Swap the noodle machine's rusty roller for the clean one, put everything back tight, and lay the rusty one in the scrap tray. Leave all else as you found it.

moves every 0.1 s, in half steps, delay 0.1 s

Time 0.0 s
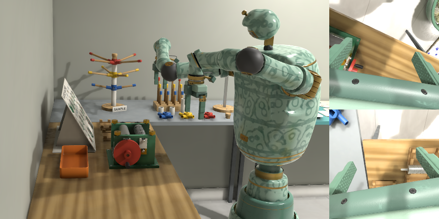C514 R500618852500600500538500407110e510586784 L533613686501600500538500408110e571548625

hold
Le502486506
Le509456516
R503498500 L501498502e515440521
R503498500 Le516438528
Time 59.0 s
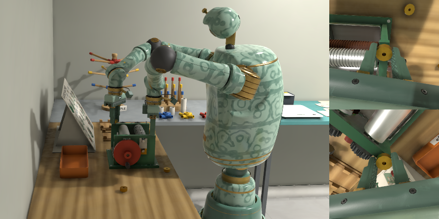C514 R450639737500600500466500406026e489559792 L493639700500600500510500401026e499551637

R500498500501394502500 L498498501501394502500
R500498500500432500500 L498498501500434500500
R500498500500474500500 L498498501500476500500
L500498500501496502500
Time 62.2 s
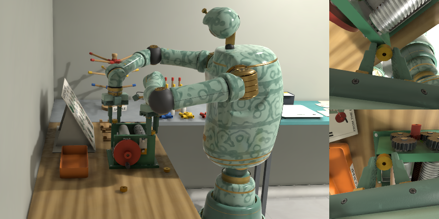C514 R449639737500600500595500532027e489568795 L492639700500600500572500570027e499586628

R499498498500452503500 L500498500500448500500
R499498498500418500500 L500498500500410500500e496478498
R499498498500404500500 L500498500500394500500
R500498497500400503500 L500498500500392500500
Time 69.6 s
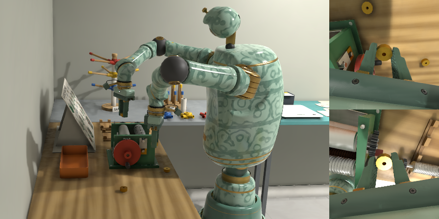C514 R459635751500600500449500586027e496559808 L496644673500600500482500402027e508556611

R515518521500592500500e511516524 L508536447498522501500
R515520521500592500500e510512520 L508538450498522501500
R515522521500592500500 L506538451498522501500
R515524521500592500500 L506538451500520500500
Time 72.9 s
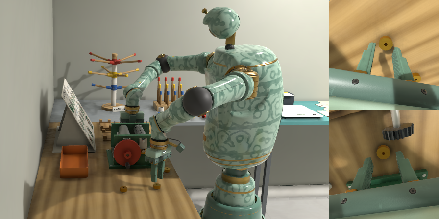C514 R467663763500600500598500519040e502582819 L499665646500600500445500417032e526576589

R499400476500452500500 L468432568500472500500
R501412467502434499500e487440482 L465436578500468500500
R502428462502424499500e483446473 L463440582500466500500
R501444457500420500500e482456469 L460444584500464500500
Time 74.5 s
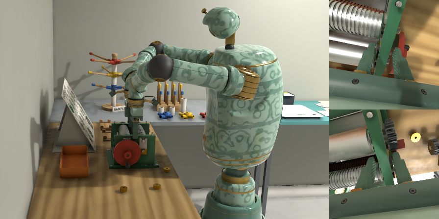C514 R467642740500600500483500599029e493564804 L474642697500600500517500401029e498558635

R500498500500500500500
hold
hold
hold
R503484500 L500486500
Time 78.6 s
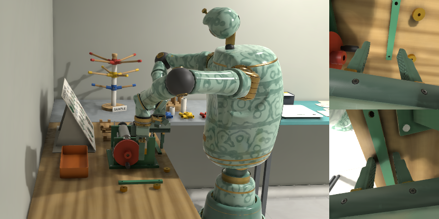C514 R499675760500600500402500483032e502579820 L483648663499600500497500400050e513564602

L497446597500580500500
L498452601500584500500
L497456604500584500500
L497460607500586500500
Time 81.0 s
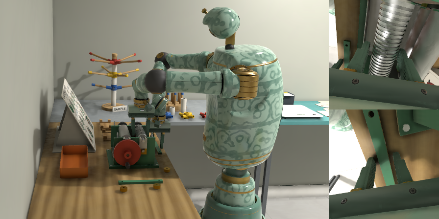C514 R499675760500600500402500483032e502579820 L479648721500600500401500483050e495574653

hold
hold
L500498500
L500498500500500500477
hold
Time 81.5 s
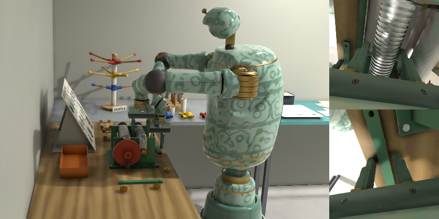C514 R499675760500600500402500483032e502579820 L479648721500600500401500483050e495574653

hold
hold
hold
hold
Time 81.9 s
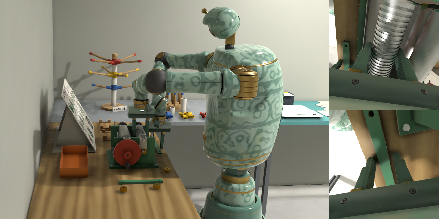C514 R499675760500600500402500483032e502579820 L479648721500600500401500483041e495574653

L502484499
L503468500
L501448502
R502494499 L502436499
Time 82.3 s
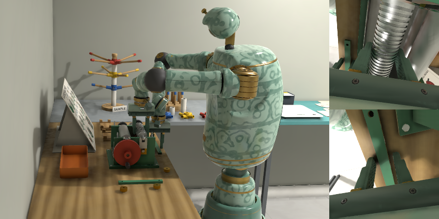C514 R499675760500600500402500483032e502579820 L479644721500600500401500483042e495572653

R502472499 L502440489
R500446497500504500510 L503454473
R494420492502518499500 L504468445
R484400485502534499500 L506476416
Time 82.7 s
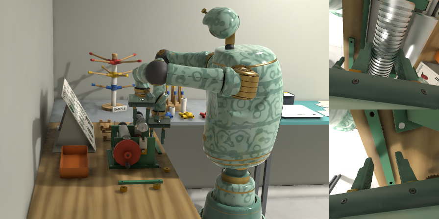C514 R498667760500600499401500485042e503575821 L480634717500600500401500483042e495565649

R473394477500552500500e504448502 L507486398
R466398470500568500500e498454494 L506492394
R460406465500580500500e490462483 L509496394
R454416462500588500500 L508498392
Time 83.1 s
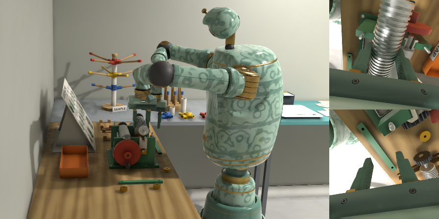C514 R492646755500600500404500526042e504565822 L481632696500600501401500483042e498563630

R454434462499590498500 L508500392
R452448461499590498500 L508502392
R453470463500590500500 L508502392
R455488466500586500500 L508502392
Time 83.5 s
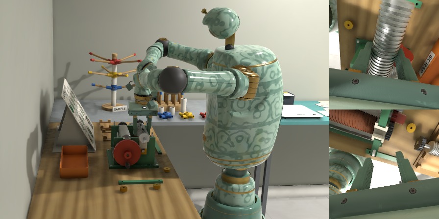C514 R481633747500600500440500580042e500561816 L483633674500600501401500484042e507564610

R464504472500568500500 L508504392
R476514481500548500500 L508504392
R488510491500526503500 L508502392
R498504497 L509502391
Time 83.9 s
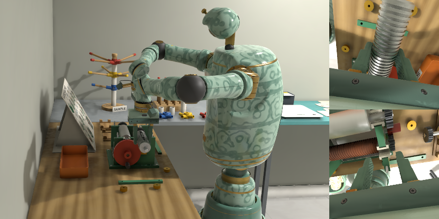C514 R475634742501600500482500598042e496564809 L484635651500600501401500484042e521567593

L511500393
L509500394
L507498395
L506498401
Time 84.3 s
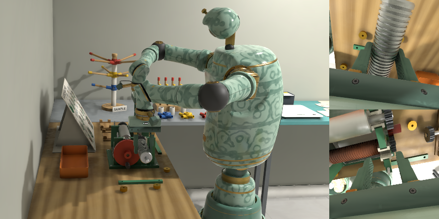C514 R474634741499600500483500599042e495564809 L486636629500600501401500484042e538570582

L506496421
L506494444
R501498502 L503492470
L501494492
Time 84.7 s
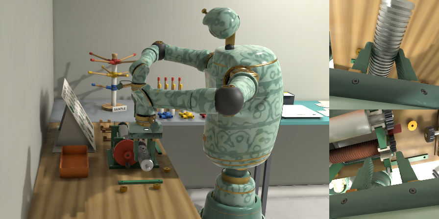C514 R474634741499600500483500598042e495564809 L487636613500600501401500483042e548571577

hold
hold
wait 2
R504522502
R506544501
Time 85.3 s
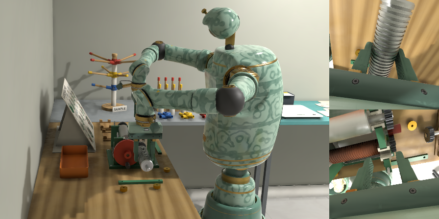C514 R474634741499600500483500598042e495564809 L487636613500600501401500483042e549571577

R507556502
R507554502
R506544501
R504530502
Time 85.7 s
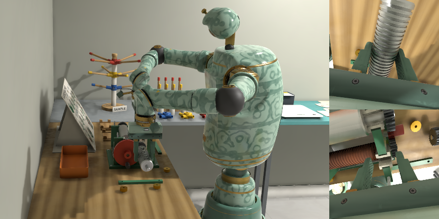C514 R475645742500600500483500598042e495570809 L487636613500600501401500483042e549571577

R504516502
hold
R500500500500500500500
R500498500500500500470
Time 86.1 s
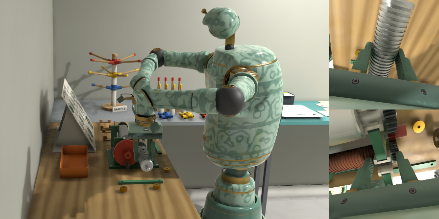C514 R476649742499600500483500598042e494573808 L487636613500600501401500483042e549571577

hold
hold
hold
hold
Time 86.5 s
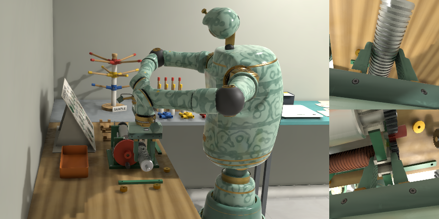C514 R476649741500600500483500598024e494573808 L487636613500600501401500483042e549571577

hold
R503484500
R503470500e501476502
R503454500
R502444503
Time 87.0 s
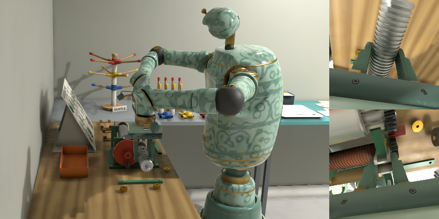C514 R476645741499600500483500598025e494571808 L487636613500600501401500483042e549571577

R504442505
R506450508
R511474524
R515502544
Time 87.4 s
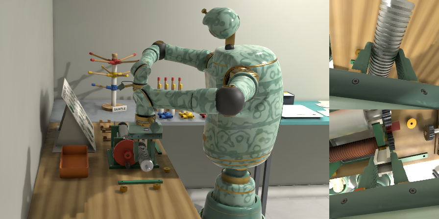C514 R476634743499600500483500598025e496564810 L487636613500600501401500483042e549571577

R522532563
R526556573
R526572573
R524580567
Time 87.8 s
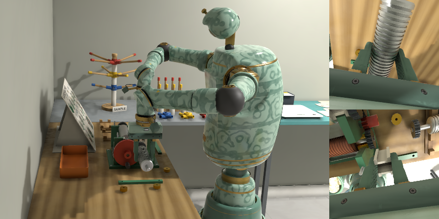C514 R481643756500600500483500598025e503567821 L487636613500600501401500483042e549571577

R520588557
R516592545
R511580529
R505562514e499526496
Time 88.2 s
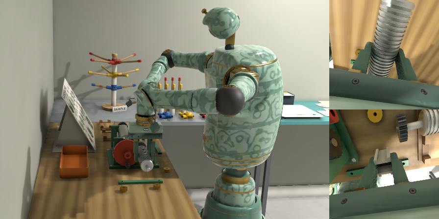C514 R484662767500600500483500598025e509576828 L487636613500600501401500483042e549571577

R504542505
R501526502
R501516502
R500508500500500500518
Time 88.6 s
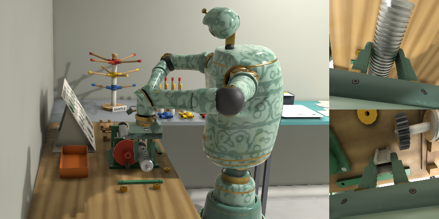C514 R485670768500600500483500598025e509581827 L487636613500600501401500483042e549571577

R502504499
hold
R501498502
hold
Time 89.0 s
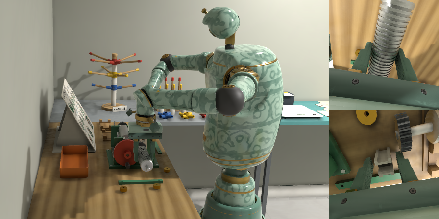C514 R485671768500600500483500598043e509582827 L487636613500600501401500483042e549571577

hold
hold
R502474499
R503444500
R503416500
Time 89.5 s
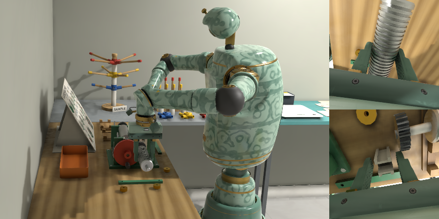C514 R485669768500600500483500598043e509581827 L487636613500600501401500483042e549571577

R502400496
R500398483
R500402466e485452483
R501416440e466454463
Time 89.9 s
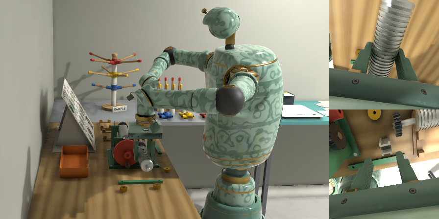C514 R485650766499600500483500598043e511572830 L487636613500600501401500483042e549571577

R500430418
R499450404
R499464397
R499478391
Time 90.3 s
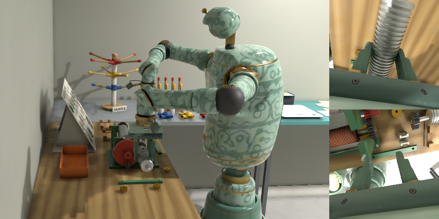C514 R484635751499600500483499598043e502564819 L487636613500600500401500483042e549571577

R499488391
R499498391
R499506391
R498516392
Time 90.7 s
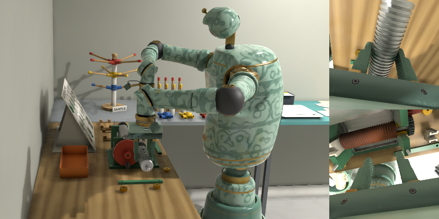C514 R484632727500600501483499598043e491563798 L487636613500600500401500483042e549571577

R497524395
R497534408
R497544425
R498548454
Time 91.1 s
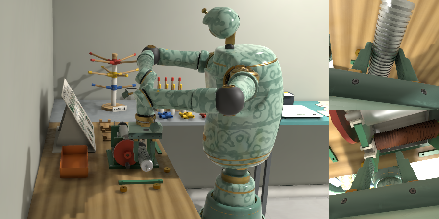C514 R483637705500600501483499598043e486568776 L487636613500600500401500483042e549571577

R499548481
R499542498
R500534503
R501518502
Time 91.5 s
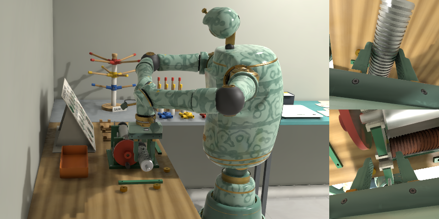C514 R483647699500600501483499598043e486574769 L487636613500600501401500483042e549571577

hold
hold
hold
R500498503500500500469
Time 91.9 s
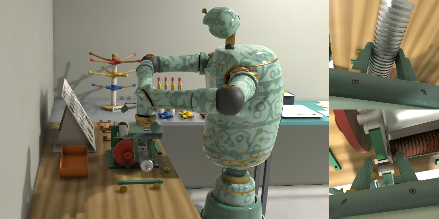C514 R483649699500600500483500598043e486576769 L487636613500600501401500483042e549571577

hold
hold
R502500499
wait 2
R503486500
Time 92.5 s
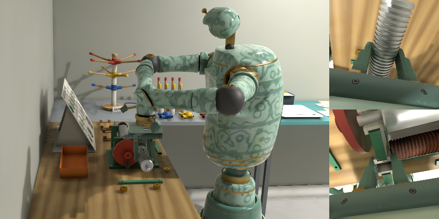C514 R483649699500600500483500598024e486576769 L487636613500600501401500483042e549571577

R503470500
R501452502
R503442500
R503440498
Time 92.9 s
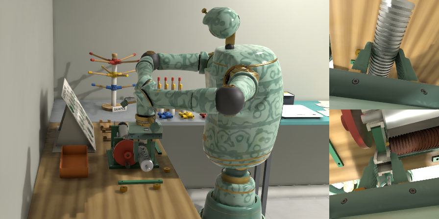C514 R483642699500600500483500598024e486572770 L487636613500600501401500483042e549571577

R505448494
R513474478
R523504463
R530536446
